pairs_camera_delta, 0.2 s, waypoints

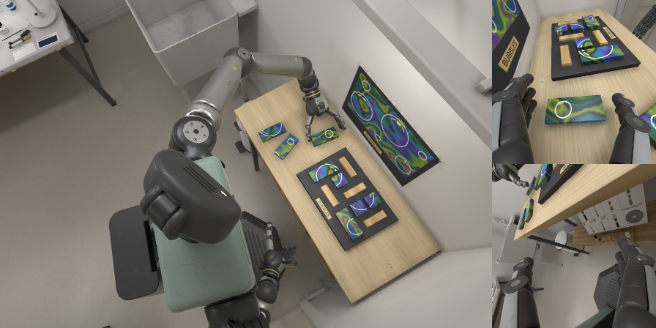R 132 293 1187, 28 -60 75, 56 74 38, 126, tips 0 -75 145, 23 74 147, 0 74 147, -23 74 147. L 328 -133 1250, 37 91 20, -93 36 12, 123, tips 0 71 145, 23 -70 147, 0 -69 147, -23 -69 147. Base. Camera 1221, -9 -33 -94

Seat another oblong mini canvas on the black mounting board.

R: position x=+0 y=+0 z=+0 rotation rx=+0.1 ry=+0.7 rz=-0.4 | L: position x=+1 y=-1 z=+1 rotation rx=+0.1 ry=-0.1 rz=+0.0 grip=-1 thumb thumb_x=+0 thumb_y=-1 thumb_z=+0 index index_x=+0 index_y=+1 index_z=+0 middle middle_x=+0 middle_y=+0 middle_z=+0 ring ring_x=+0 ring_y=+1 ring_z=+0 | base forward=-1 left=+0 turn_left=+0.0
